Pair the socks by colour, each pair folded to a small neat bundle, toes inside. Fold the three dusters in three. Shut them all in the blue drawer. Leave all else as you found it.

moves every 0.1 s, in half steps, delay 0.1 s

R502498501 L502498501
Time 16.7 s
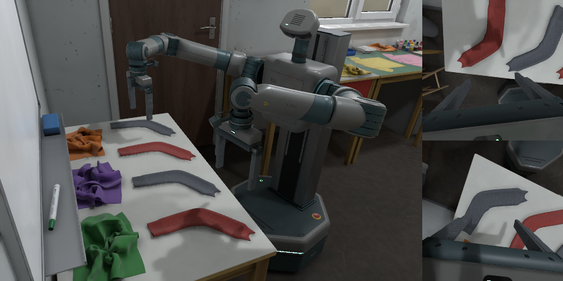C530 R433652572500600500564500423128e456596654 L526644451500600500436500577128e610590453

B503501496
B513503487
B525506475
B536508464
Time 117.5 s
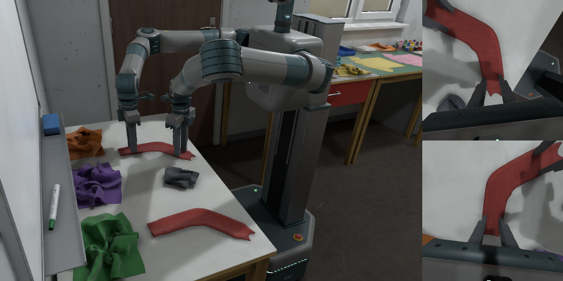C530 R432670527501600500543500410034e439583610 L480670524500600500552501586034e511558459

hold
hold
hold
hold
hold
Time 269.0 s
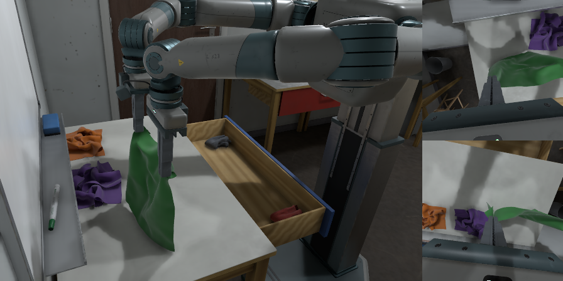C530 R454614460496600498543500410002e479541545 L479614407496600498457500590002e560529376

R532552516497500507500 L533552515496500509500
R539550520496500509500 L538552517496500509500
R545550522496500509500 L546550520496500509500
R550550525493500510500 L551550523496500509500
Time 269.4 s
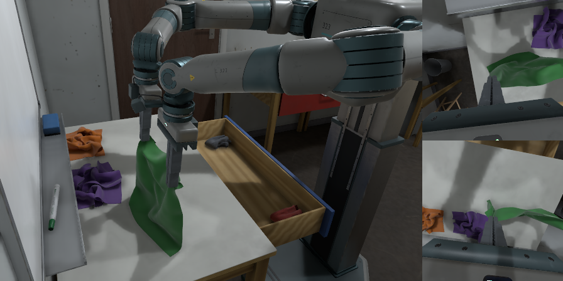C530 R459623463491600496543500410002e479545550 L484623409491599495457500590002e563532372

R552550525493500510500e500524530 L554550526495500511500
R555550524493500510500 L555548524495500511500
R555550524495500511500 L554548526497500512500
R553548524496500509500 L553548524497500512500e512520488
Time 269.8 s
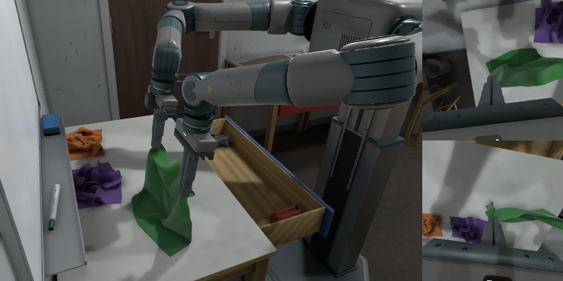C530 R467631467485599493543500410002e479549556 L492631413485599492457501590002e566535369

R551548523496500509500 L551548523495500511500
R549548524496500509500 L551548523495500511500
R549546524495500511500 L549546524495500511500
R549546524494500513500 L549548524495500511500
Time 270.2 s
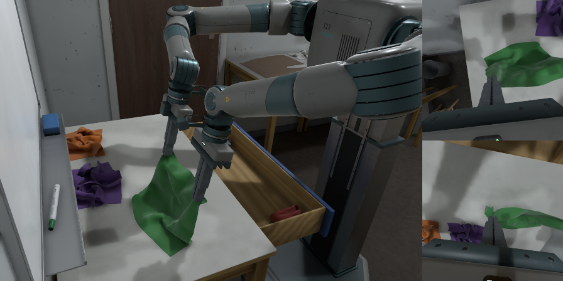C530 R475639470480597490543500410002e479554559 L500639417479597490457500590002e568539367

R549546522494500513500 L549546524495500511500
R549546522492502512500 L549546522495500511500
R549546522493502510500 L549544522495500511500e503540497
R549544522495500511500 L548544521495500511500e503542499
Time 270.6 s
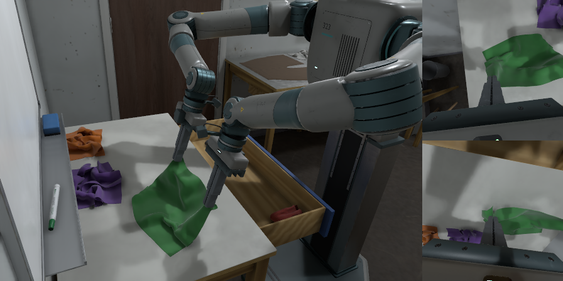C530 R482647474473595487543500410002e480560562 L507647420473595487457500590002e569545366

R548542521495500511500 L547542523495500511500e498544505
R546540520495500511500 L545542522495500511500
R546540520495500511500 L545540522494500513500
R543538521495500511500 L546538520494500513500
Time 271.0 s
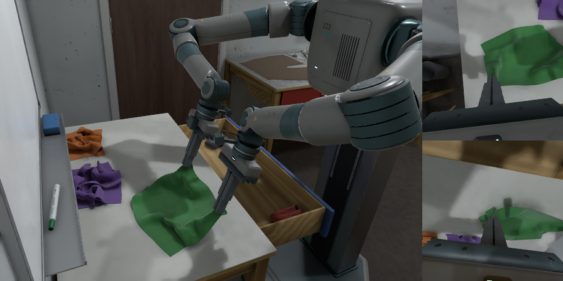C530 R489654477467593484543500410002e481567563 L514654423468593485457500590002e569552367

R544538520494500513500e511544500 L544538520494500513500
R544536520494500513500e512542499 L543536521494500513500
R544536520494500513500 L541536521495500511500
R540534518495500511500 L540534518495500511500
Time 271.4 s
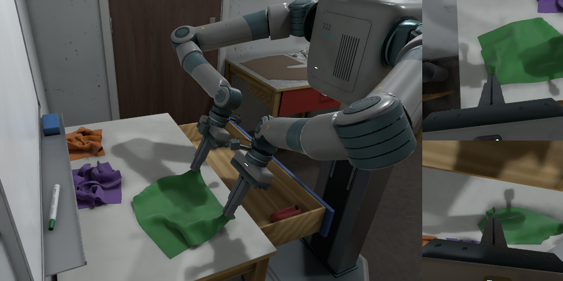C530 R496660480461590482543500410002e483574563 L521660427461590482457500590002e570561368

R536532518496500509500 L537532516496500509500e501548512
R532530516497500507500 L533530515496500509500e499542513
R528528515497500507500 L528528515
R526526511 L527526514498500505500
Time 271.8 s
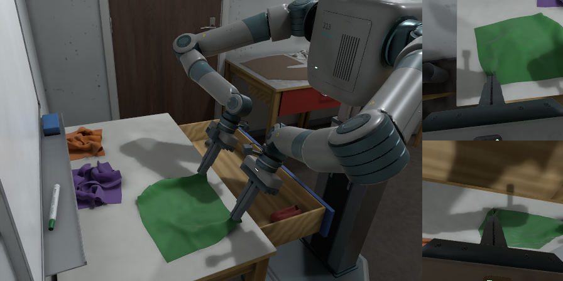C530 R501665483457588480543500410002e486581563 L527665429457588480457500590002e570568369

R522522510 L521522512
R518518508499500502500 L518518508
R513512506 L512512503
hold
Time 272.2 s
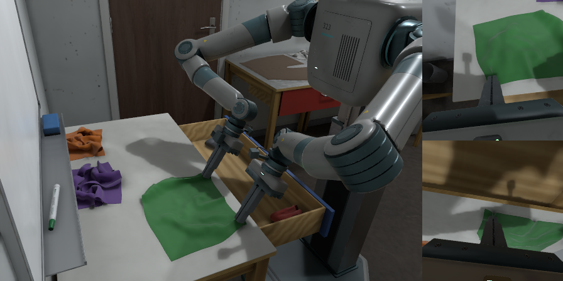C530 R504669484455587479543500410002e487584563 L530669431455587479457500590002e570573370

hold
hold
hold
R501502503 L503502499
R500504504499502502510 L503504497499500502510
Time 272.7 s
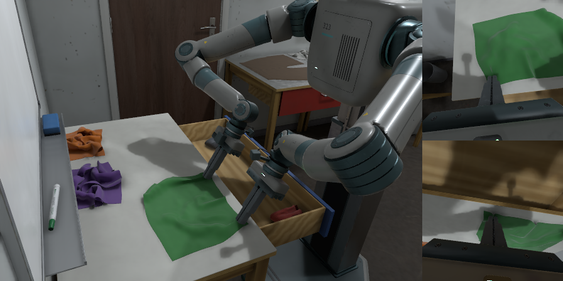C530 R505670485455587479543500410002e487585563 L530670431455587479457500590002e571573370

R499504506499502502508 L504504495499500502506
R499502508500500500507 L504504495500500500509
R495502511500500500500 L505502494
R493502515500500500519 L505502494498500499506
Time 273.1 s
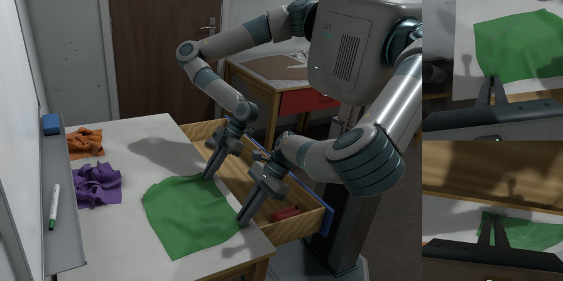C530 R505670485455587479543500410019e487585564 L531670430454586479458500591011e571573370

R493502516 L506502492
R492502518500500500509 L507502490498498499506e515510491
R493502521 L507502490
R494502519500500500510 L507502490501500498505
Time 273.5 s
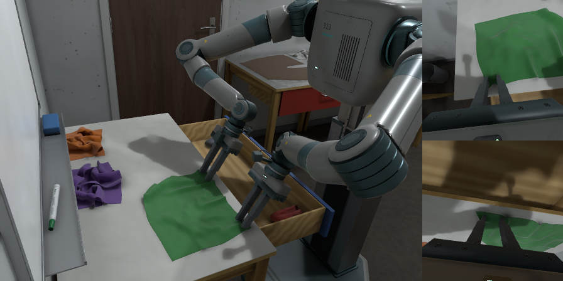C530 R503670488454586478543500410038e487584567 L531670429455586478457500590023e573574369

R495502517 L506502492
R494498513501500498496 L505500494501500498504
R490484509502500495500 L503486493502500495500
R482466501506500487496 L501470492505500489505
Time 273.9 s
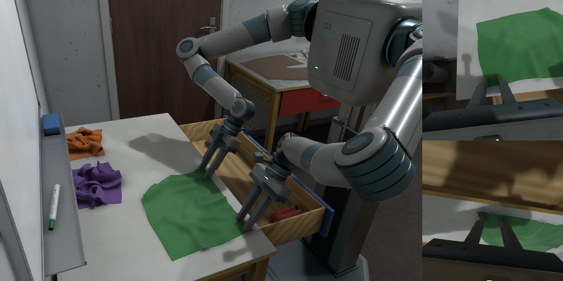C530 R502670490455587479543500410043e487583570 L532670428456587479457500590032e575574367

R471448496510500483500 L500452489508500482500
R459440493512500477493 L500444489510500478500e499420478
R451452487511498474500 L501454492511500476500
R441468485511496474492 L500466496511500476503
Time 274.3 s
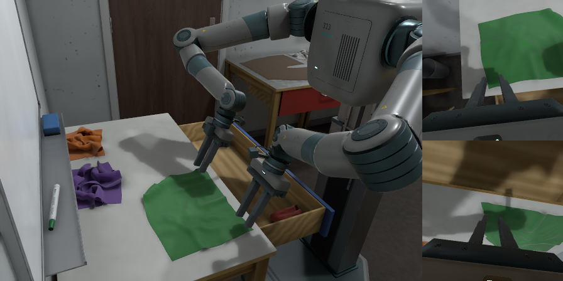C530 R496662489465592484543501410032e483572571 L532662426465592483457501590036e575563364

R428482479511492474500 L501478498512500477500
R417490474513488475492 L502484496512500477500
R408492470513486475500 L502488496511500476500
R405492467512484477493 L502488496511500476505
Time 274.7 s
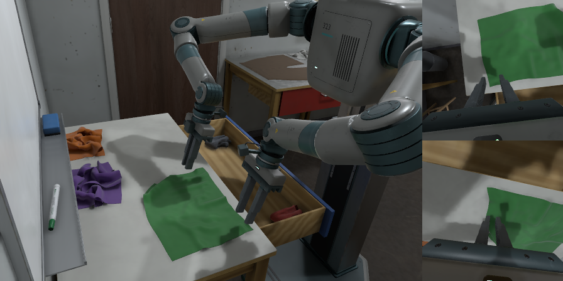C530 R484660485479597490548501412016e481563569 L532660425477597489457500590039e575556362

R407492467510484478500 L501490498509500480500
R413492470509484480492 L503490499510500483500e495474502
R427494476509486484500 L503492499507498485500
R445494480507488490500 L502494501505498489500
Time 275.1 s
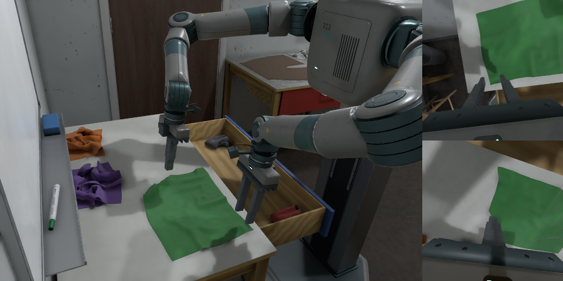C530 R469660480491599494555500417000e480559563 L531658425487599494457500590044e574552362

R466494487 L502496501503500493500
hold
hold
R499498502500500500500
